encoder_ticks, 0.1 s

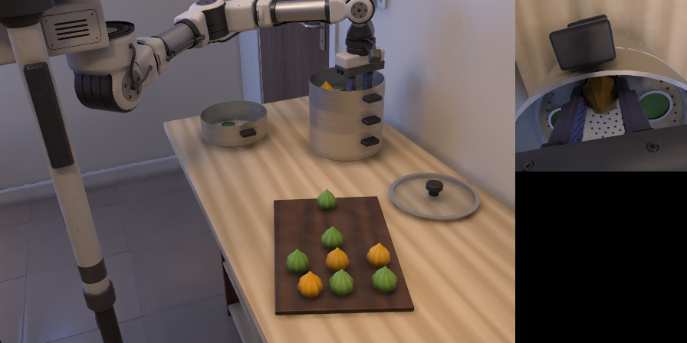R joints -41 96 87 83 84 93 46, 823 -14 150, 1 -1 -100, -100 -1 -1, 32. Torso joints 667. Base. Camera 94 -1033 644, 35 80 -48, 90 -43 -6
1585,3142,3039,2995,3007,3107,2576,32,667,0,0,2048

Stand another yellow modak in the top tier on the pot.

1585,3139,3041,2995,3010,3104,2582,52,667,0,0,2048
